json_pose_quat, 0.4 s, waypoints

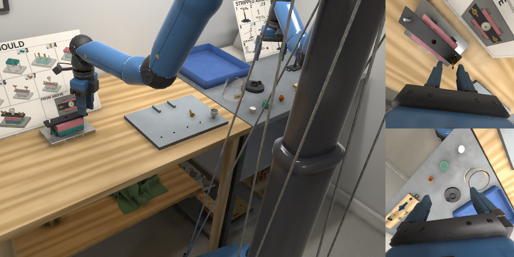R 486 -324 198, 0 0 -100, 30 96 0, 94. L 495 410 90, 0 0 -100, 70 -72 0, 36. Base. Camera -693 681 844, 71 -42 -56, -45 -89 10
{"right": {"position": [0.486, -0.324, 0.198], "rotation": [0.001, -0.150, -0.989, -0.002], "gripper": 0.094}, "left": {"position": [0.495, 0.410, 0.090], "rotation": [0.001, -0.926, -0.377, 0.000], "gripper": 0.036}, "base": [0.000, 0.000, 0.000]}

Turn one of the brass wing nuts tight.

{"left": {"position": [0.472, 0.426, 0.090]}}
